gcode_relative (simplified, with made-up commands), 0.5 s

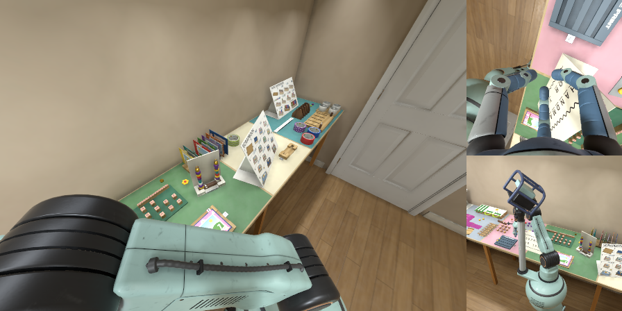R 267 484 180, -27 -5 -96, 95 -18 -25, 29, tips 0 -22 147, 19 11 147, -19 11 146. Base. Camera 28 149 741, 51 -54 -67, -73 -69 0

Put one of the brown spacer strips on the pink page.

G91 G1 X-38.6 Y111.3 Z-67.1 A1.7 B-11.0 C7.0 S28.1
